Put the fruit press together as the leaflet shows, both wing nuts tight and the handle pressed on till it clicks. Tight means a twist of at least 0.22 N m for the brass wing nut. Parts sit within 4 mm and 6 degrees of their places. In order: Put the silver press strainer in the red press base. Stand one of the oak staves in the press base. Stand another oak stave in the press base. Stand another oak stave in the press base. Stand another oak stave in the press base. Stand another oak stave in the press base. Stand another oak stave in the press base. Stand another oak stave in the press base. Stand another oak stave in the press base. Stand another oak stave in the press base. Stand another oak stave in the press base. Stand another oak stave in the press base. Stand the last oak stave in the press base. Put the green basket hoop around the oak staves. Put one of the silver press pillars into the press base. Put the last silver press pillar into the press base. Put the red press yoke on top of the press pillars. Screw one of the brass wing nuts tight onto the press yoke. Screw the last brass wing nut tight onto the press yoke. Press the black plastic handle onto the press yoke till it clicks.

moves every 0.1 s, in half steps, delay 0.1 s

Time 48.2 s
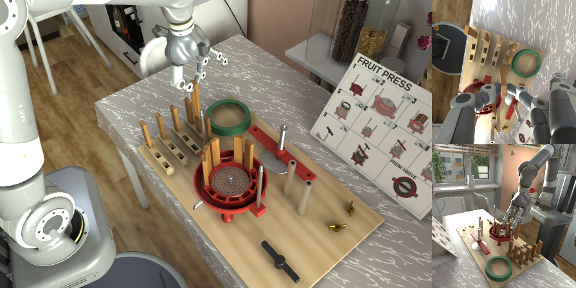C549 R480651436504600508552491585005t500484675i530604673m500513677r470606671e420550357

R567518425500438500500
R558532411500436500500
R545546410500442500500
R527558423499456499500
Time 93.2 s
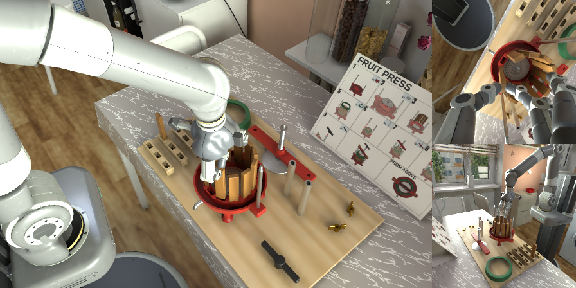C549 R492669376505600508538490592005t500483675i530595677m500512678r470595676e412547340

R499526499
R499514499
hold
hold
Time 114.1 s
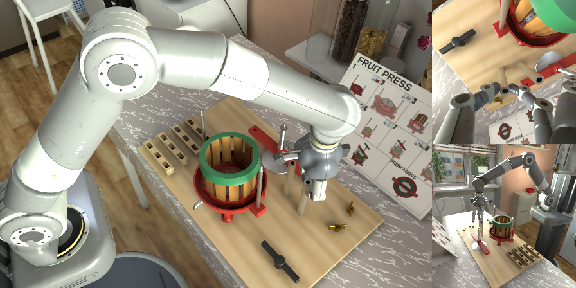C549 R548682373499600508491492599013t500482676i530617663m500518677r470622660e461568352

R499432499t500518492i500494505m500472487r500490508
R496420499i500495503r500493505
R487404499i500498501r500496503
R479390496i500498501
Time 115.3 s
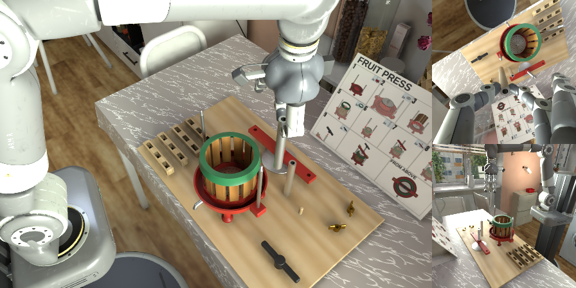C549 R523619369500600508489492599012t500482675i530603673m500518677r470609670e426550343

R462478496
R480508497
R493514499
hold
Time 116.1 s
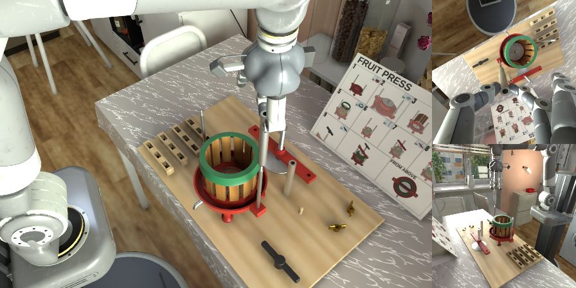C549 R517618368499600508488492599012t500482675i530603673m500518677r470609670e421549341

R497512497501500499500
R497520497
R499526499
R501530499
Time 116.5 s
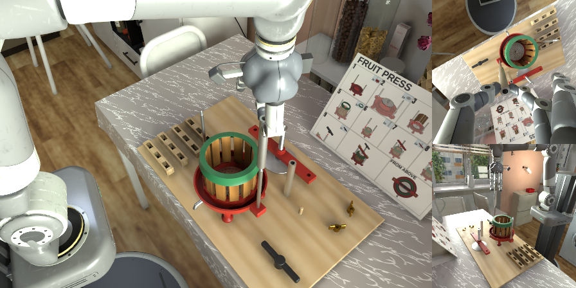C549 R517622368499600509487491599012t500482675i530603673m500518677r470609670e421548341

R501528499
R500516500
hold
hold
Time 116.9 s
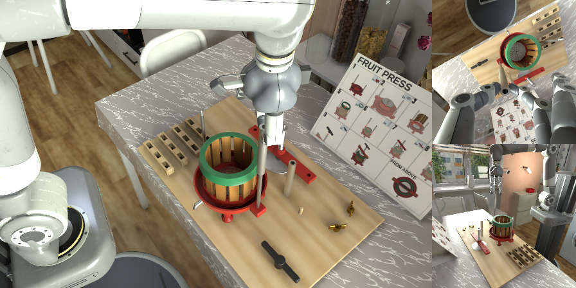C549 R517626368499600509488491599012t500482675i530603673m500518677r470609670e421548341

hold
R500526500
R500554500
R500574500
R499584499500500497500
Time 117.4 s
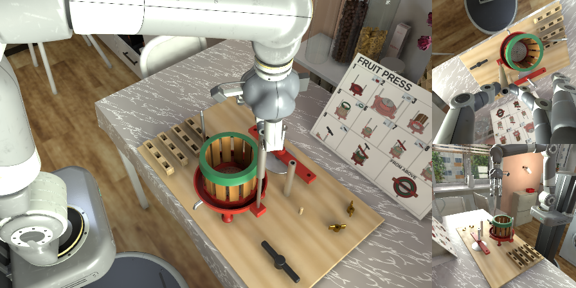C549 R517634368499600509488491599012t500482675i530603673m500518677r470609670e423549342

R499588499
R500588500
R500586500
R500578500
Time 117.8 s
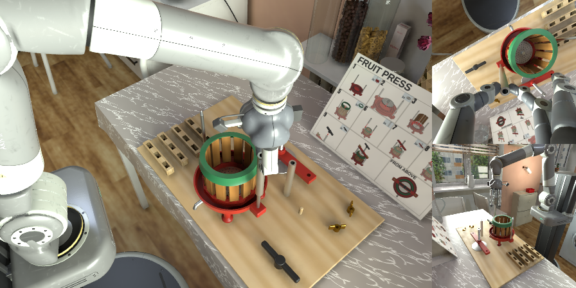C549 R517654368500600508487492599012t500482675i530603673m500518677r470609670e427550343

R500560500
R500540500
R499520499
hold
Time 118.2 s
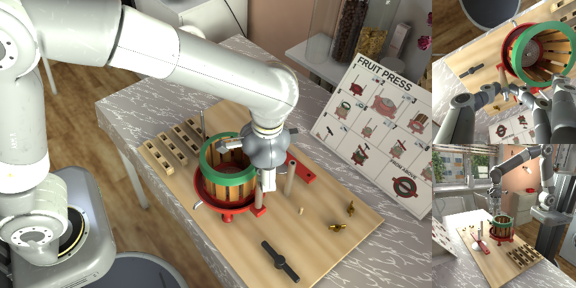C549 R517666368500600509487491599012t500482675i530603673m500518677r470609670e431551344

hold
Rt500509497m500485495
R500498500t500501500m500499500
Rt500498500m500501500
R500492500t500497500m500502500
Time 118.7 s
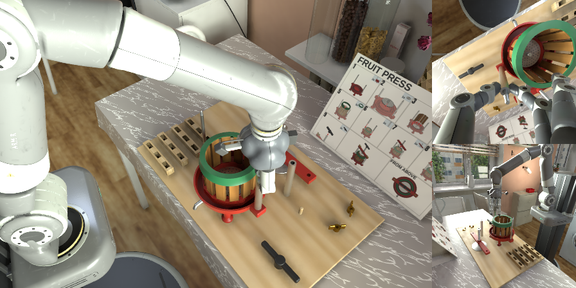C549 R517666368500600509487491599015t500481676i530603673m500519678r470609670e431551344

R500468500t500496499m500503499
R504444504t500491500i500506496m500507500r500505497
R520452519i500511492m500507500r500507495
R540480536499502501500i500515489
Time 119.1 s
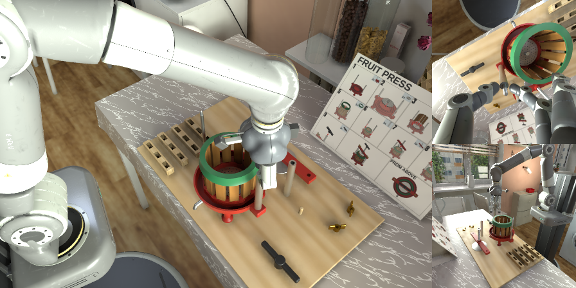C549 R518658368501600509487491599025t500476675i530605672m500524678r470610669e429551344

R562526554t500496500i500515489m500502500r500506496
R572562564499504501500t500498500i500511491r500506495
R570578563i500507494e587548551
R563576556500502500500r500505496
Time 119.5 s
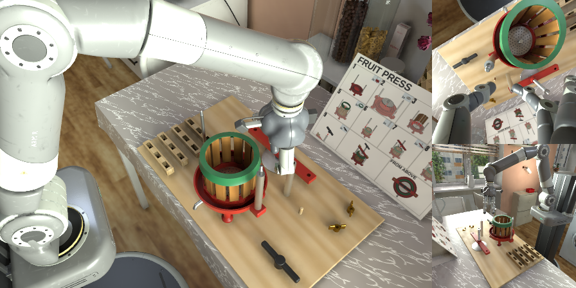C549 R531665380499600508490492599033t500471676i530621660m500527678r470616665e447559352

R546556542501502499500r500505496
R531536525r500505496
R514518511i500501499r500505496
Rr500505496
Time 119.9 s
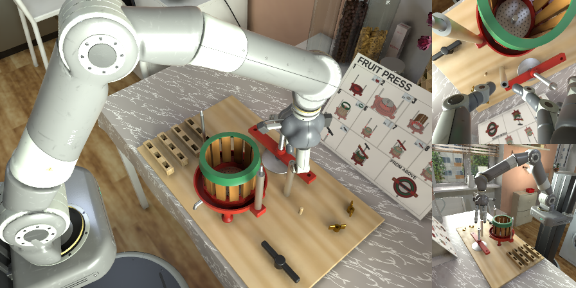C549 R540676388499600508491492599033t500471676i530624658m500527678r470620661e456565357

hold
hold
R500500500
hold
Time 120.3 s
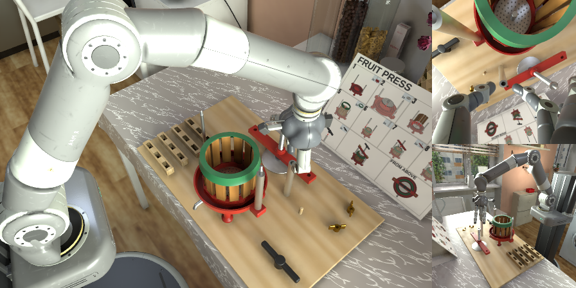C549 R541676389499600508491492599033t500471676i530625657m500527678r470624657e455565357

hold
R500518500t500504500m500497500
R500534500t500505500m500496500
R500536500m500496500
R500526500500502500500t500505500m500496500
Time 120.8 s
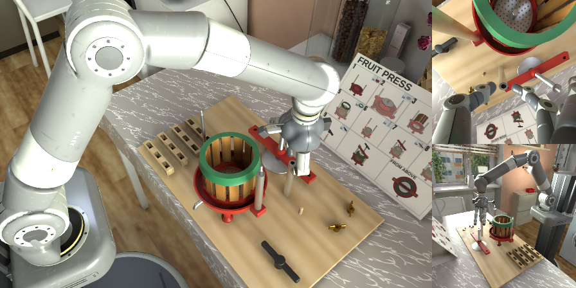C549 R541681389499600508491492599028t500474676i530625657m500525678r470625657e457567358

R500514500t500505500m500496500
Rm500496500
Rt500504500m500496500
Rt500504500m500496500
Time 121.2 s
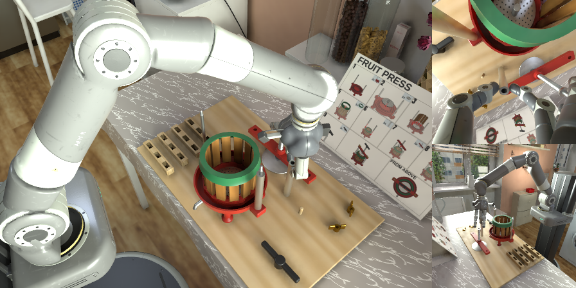C549 R541684389499600508492492599019t500478676i530625657m500520678r470625657e458567358

Rt500505500m500496500
Rt500503499i500499501m500494498r500499501
R500496500t500510496i500494505m500484493r500495504
R500476500t500516492i500493506m500474487r500493506
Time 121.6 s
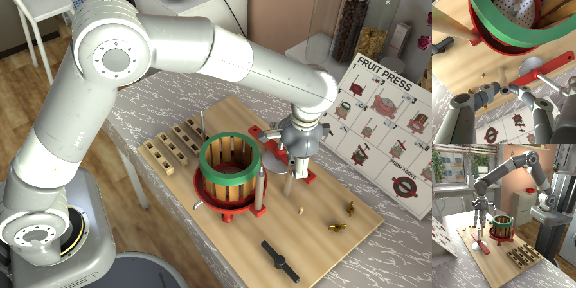C549 R541684389499600508492492599015t500480676i530624657m500519678r470624657e458567358

R500452500t500517492i500492506m500473487r500493506
R497430503t500518492i500492506m500473487r500492506
R494418506t500517493i500492506m500473488r500492506
R485404519499498501500i500492505r500492506
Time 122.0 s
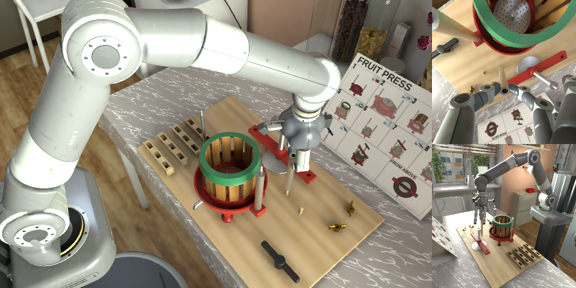C549 R540672389500600508492492599012t500482675i530615665m500518677r470615665e453563356

R471396533499496501500i500492505r500492505
R458396546500494500500i500492505r500492505
R448402550500492500500i500492505
R440408553499492501500i500492505r500493504
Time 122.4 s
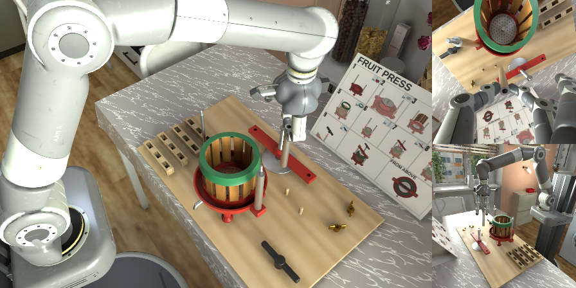C549 R533649397500600508488492599012t500482675i530605671m500518677r470606671e442557355

R432414553499492501500i500491504
R423420551500492503500
R416424547500492503500
R411426540499490501500i500498501r500498501
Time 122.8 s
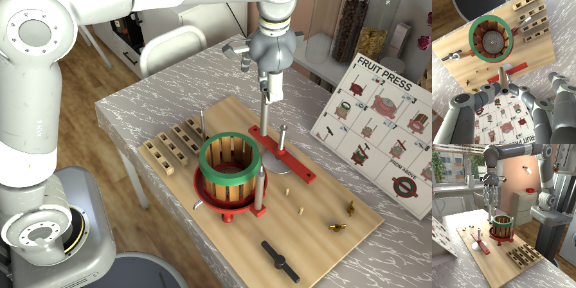C549 R517631408499600508482492598012t500482675i530596676m500518677r470600674e431553354

R404430533499490501500
R397436523500490503500
R396446516500490503500
R405470509500492503500
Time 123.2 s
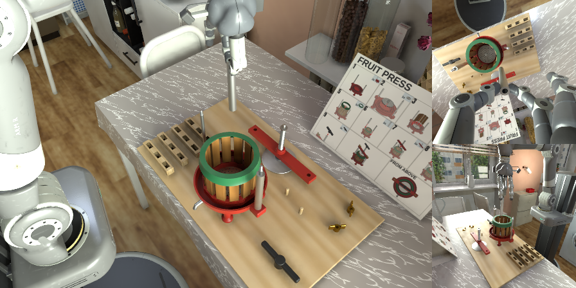C549 R496616415499600508475492596012t500482675i530594676m500518677r470599675e417548348

R419494503500494503500
R452518498499496501500
R479530499
R496522501
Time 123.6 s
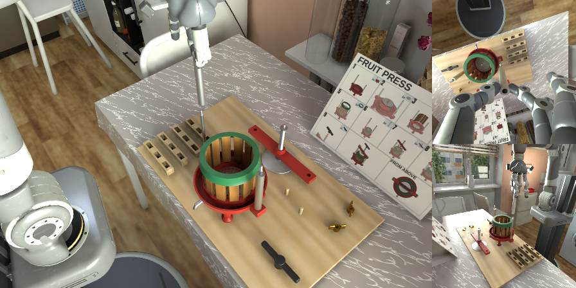C549 R481616415498600508471492595012t500482675i530594676m500518677r470599675e410547343

R500506500
hold
hold
hold
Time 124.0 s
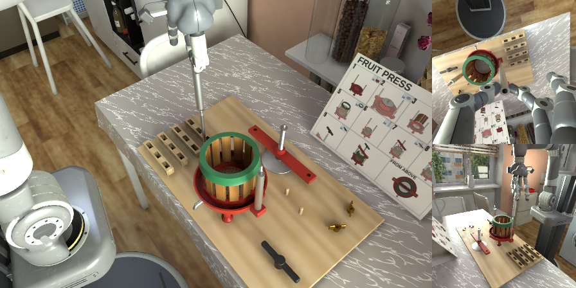C549 R481618415498600507471492595012t500482675i530594676m500518677r470599675e410547343

R501504499501498501500
R501512496
R501522496
R500526500
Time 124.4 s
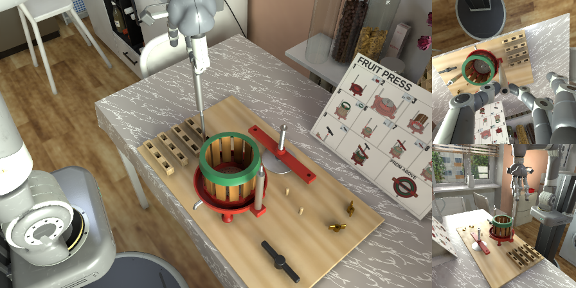C549 R481620415497600508470492595012t500482675i530594676m500518677r470599675e410547343

R500530500501500499500
R500528500
R499516499
hold
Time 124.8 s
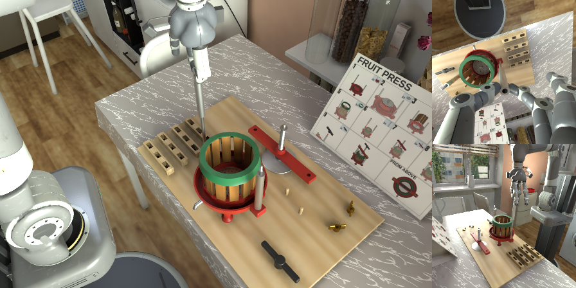C549 R481626415497600508470491595012t500482675i530594676m500518677r470599675e410547343

hold
hold
R500526500
R500554500
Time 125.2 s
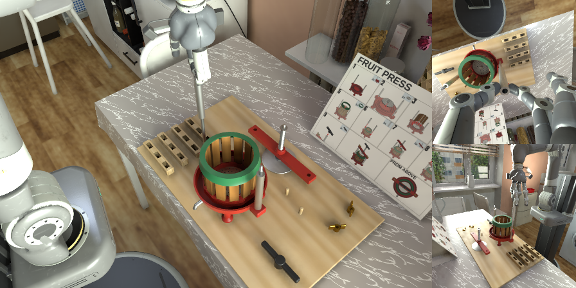C549 R481628415498600509470491595012t500482675i530594676m500518677r470599675e410547343

R500574500
R500582500
R500588500
R500588500
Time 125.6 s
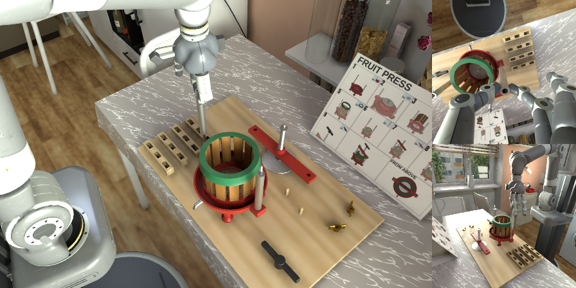C549 R481646415497600508470491595012t500482675i530594676m500518677r470599675e414548346

R499586499
R499578499
R499560499
R500540500
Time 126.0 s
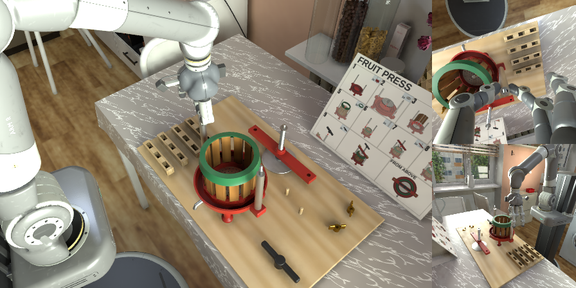C549 R481664415497600508470491595012t500482675i530594676m500518677r470599675e419549350

R500518500
R499504499
hold
hold
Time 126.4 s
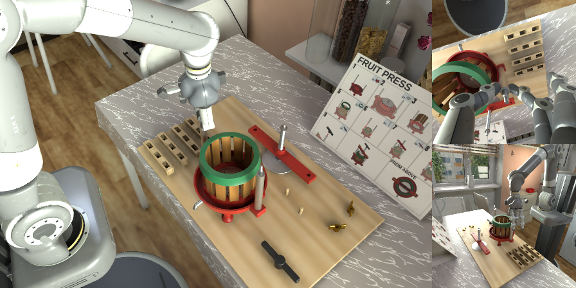C549 R481666415498600509470491595012t500482675i530594676m500518677r470599675e419549350

Rt500513495m500479492r500499500
R501498499t500504499m500493498
Rt500499500m500501500r500501500
R500494500t500498500m500502500r500501500
R500472500t500497500m500503500
R506448500t500496499m500503499
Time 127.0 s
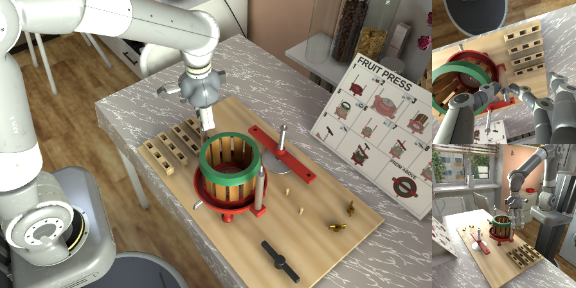C549 R481663415497600509470491595018t500480675i530594676m500521678r470599675e418549350

R528446502500496500500t500488500i500514493m500510500r500512492
R557462508499490501500i500520489m500509500r500519488
R586494511499484501500i500522486r500520487
R608520512500482500500i500516489r500514489
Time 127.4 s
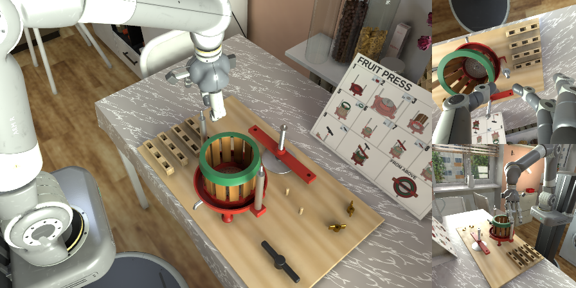C549 R493655416497600508463491593037t500469675i530612667m500529678r470616665e424550352

R613536512500482500500i500512491r500507494
R612544511499482499500i500508494r500505496e586544550
R609548511500482497500
R605548513501482499500r500505496
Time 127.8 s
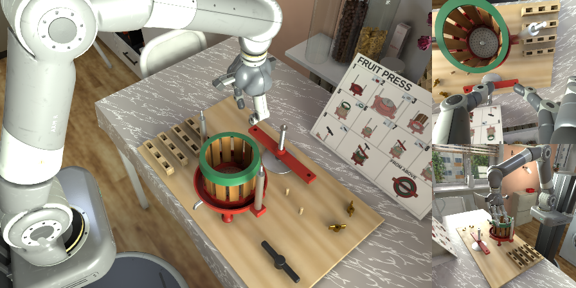C549 R517664419495600507450492586039t500468676i530624657m500530678r470622660e444560363

R599544510501482499500
R588540510500484497500
R562530508500490497500r500501499
R541520504501494496500r500502498
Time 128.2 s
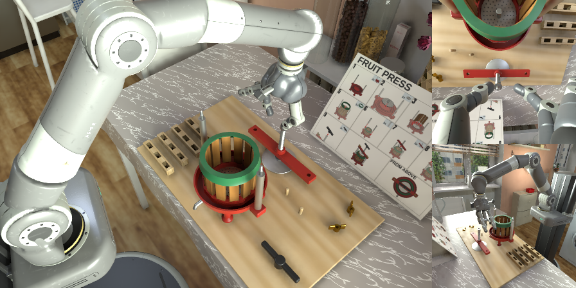C549 R536673421494600506441492580039t500468676i530624657m500530678r470623659e460572368

R521508501
R507502501501498499500
R499500501r500503497
hold
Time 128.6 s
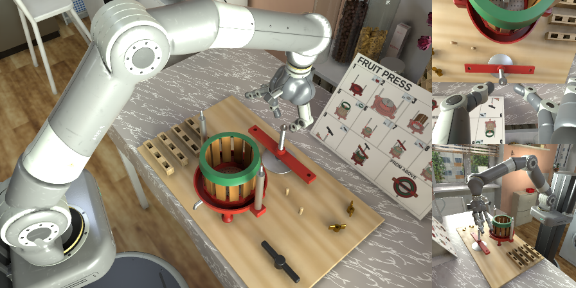C549 R539674421495600506439492579039t500468676i530624657m500530678r470622659e462574369

hold
hold
R500516500t500503500m500497500r500502498
R500532500t500504500m500496500
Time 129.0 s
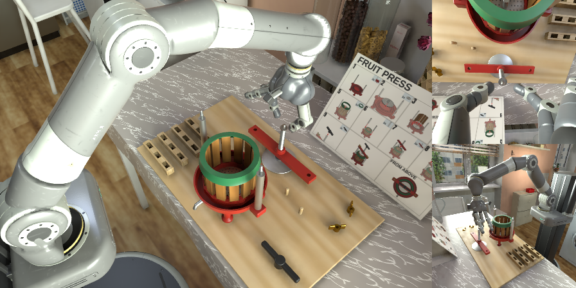C549 R539675421495600506439492579039t500468676i530624657m500530678r470622659e462574369

R500538500
R500534500t500504500m500496500r500503497
R500526500t500504500m500496500
R500518500t500504500
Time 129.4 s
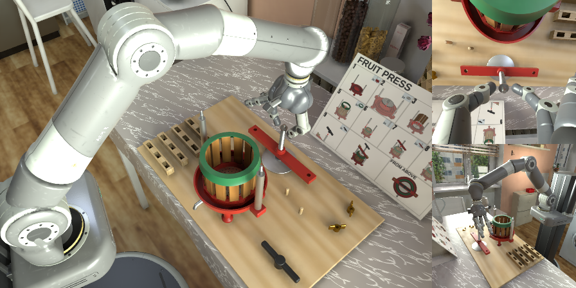C549 R539683421495600506439492579029t500473675i530624657m500525678r470621660e464576370

Rt500504500m500496500
Rt500504500m500496500
Rt500504500
Rt500504500m500496500
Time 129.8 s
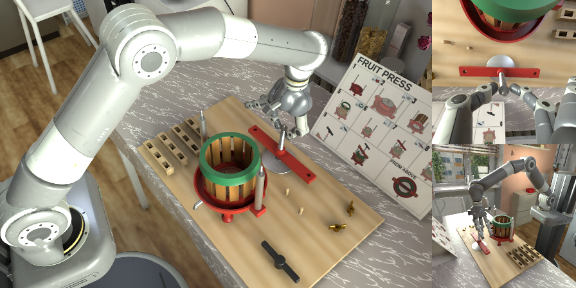C549 R539684421495600506439492579020t500477675i530624657m500521678r470621661e464577370

Rt500504501m500496501
Rt500504501
Rt500504500m500496500
Rt500499500m500494500
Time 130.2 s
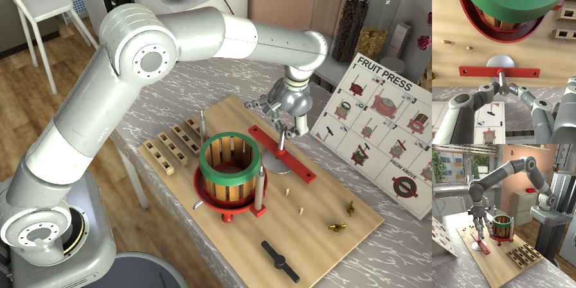C549 R539684421495600506439492579013t500480676i530624657m500517679r470621661e464577370

Rt500502499m500498499
R500492500t500513495i500498501m500481492r500502498
R501478499t500525488i500495504m500466481r500499501
R500458500t500533483i500492506m500456472r500495504
R499434499i500492506r500493505
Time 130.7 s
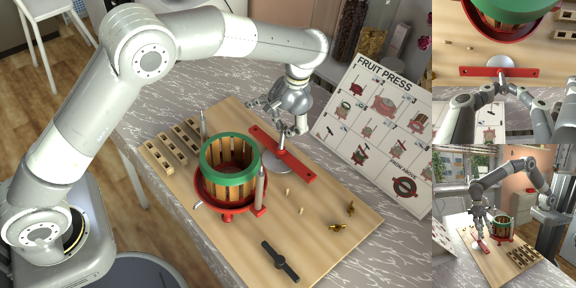C549 R539680421495600506439492579009t500482675i530620661m500515678r470618663e463576369

R493410496i500492506m500456472r500492506
R490396493i500492505m500455471r500492506
R484388488i500492505r500492505
R479386482i500492505r500495503
